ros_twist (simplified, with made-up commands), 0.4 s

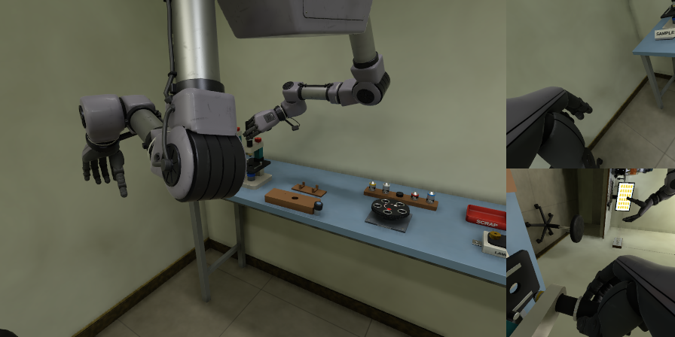R 471 -303 221, 83 12 -55, -15 99 0, 22, tips 15 29 124, 22 65 125, 5 66 125, -12 43 56, -28 40 51. L 331 301 256, 0 -1 -100, -99 14 -1, 96, tips 15 12 123, 26 -105 124, 5 -106 125, -16 -106 122, -40 -102 103. Base. Camera -405 537 561, 67 -64 -37, -71 -71 -4

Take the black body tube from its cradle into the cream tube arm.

right_twist: {linear: {x: 0.000, y: -0.002, z: -0.050}, angular: {x: 0.00, y: 0.00, z: 0.00}}
right_gripper: {position: 0.007}
right_thumb: {thumb_x: 0.000, thumb_y: 0.000, thumb_z: 0.000}
right_index: {index_x: 0.000, index_y: 0.000, index_z: 0.000}
right_middle: {middle_x: 0.000, middle_y: 0.000, middle_z: 0.000}
right_ring: {ring_x: 0.000, ring_y: 0.000, ring_z: 0.000}
right_little: {little_x: 0.000, little_y: 0.000, little_z: 0.000}
left_twist: {linear: {x: 0.000, y: 0.000, z: 0.000}, angular: {x: 0.00, y: 0.00, z: 0.00}}
left_gripper: {position: 0.096}
left_thumb: {thumb_x: 0.000, thumb_y: 0.000, thumb_z: 0.000}
left_index: {index_x: 0.000, index_y: 0.000, index_z: 0.000}
left_middle: {middle_x: 0.000, middle_y: 0.000, middle_z: 0.000}
left_ring: {ring_x: 0.000, ring_y: 0.000, ring_z: 0.000}
left_little: {little_x: 0.000, little_y: 0.000, little_z: 0.000}
cmd_vel: {linear: {x: 0.000, y: 0.000}, angular: {z: 0.000}}
